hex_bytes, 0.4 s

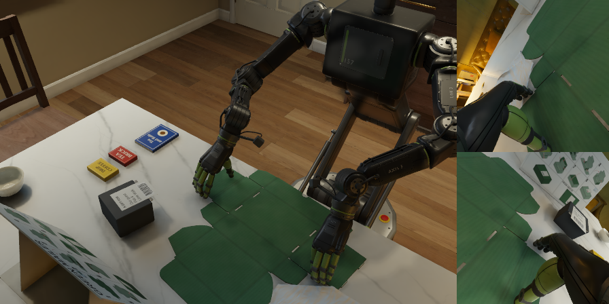R -27 944 986, 2 100 3, -69 3 -72, 96, tips 15 -12 123, 21 106 124, 4 106 126, -13 107 122, -28 104 102. L 264 947 699, 21 97 -13, 70 -5 71, 96, tips 15 12 123, 21 -104 125, 4 -107 125, -13 -107 122, -28 -104 102. Base. Camera 1713, 0 64 77, 100 -1 0

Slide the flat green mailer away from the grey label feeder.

8098038108008008000008008008008008008008008008008008008008008008008068028148008008000008008008008007F47FB800800800800800800800800800800800800
